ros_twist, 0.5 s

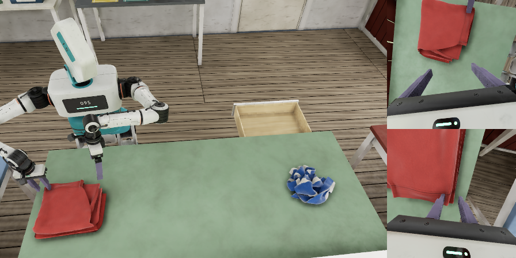R 417 -263 851, 0 5 -100, -4 -100 -5, 43. L 449 33 1011, 13 -15 -98, -96 -28 -8, 126. Base. Camera 1254 326 2125, -65 13 -75, 18 98 1

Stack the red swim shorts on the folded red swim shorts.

right_twist: {linear: {x: -0.001, y: -0.016, z: 0.005}, angular: {x: -0.05, y: 0.00, z: 0.00}}
right_gripper: {position: 0.050}
left_twist: {linear: {x: 0.000, y: 0.000, z: 0.000}, angular: {x: 0.00, y: 0.00, z: 0.00}}
left_gripper: {position: 0.126}
cmd_vel: {linear: {x: 0.000, y: 0.000}, angular: {z: 0.000}}
